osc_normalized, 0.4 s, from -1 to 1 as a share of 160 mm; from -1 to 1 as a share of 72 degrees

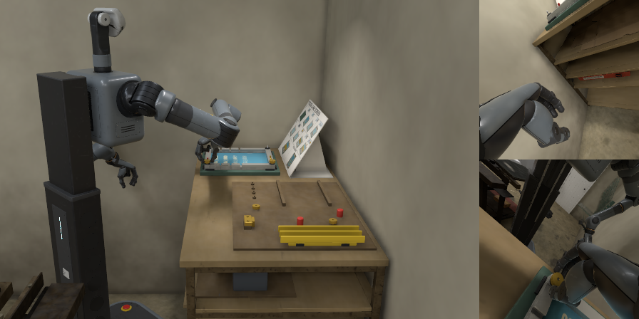R 479 -83 945, 0 0 -100, -76 65 0, 24, tips 17 26 123, 25 68 125, 6 66 125, -13 40 66. L 290 262 788, 1 0 -100, -100 0 -1, 30, tips 17 -24 124, 26 -70 125, 6 -70 125, -13 -41 66. Base. Camera -865 -1546 1597, 69 65 -31, 69 -72 1

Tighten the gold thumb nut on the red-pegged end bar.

[-0.008, -0.001, -0.002, -0.002, 0.000, -0.381, 0.56, 0.000, 0.012, 0.000, 0.000, 0.000, 0.000, 0.000, 0.021, 0.002, 0.000, 0.000, 0.000, 0.000, 0.000, 0.000, 0.000, 0.000, 0.000, 0.38, 0.000, 0.000, 0.000, 0.000, 0.000, 0.000, 0.000, 0.000, 0.000, 0.000, 0.000, 0.000, 0.000, 0.000, 0.000]
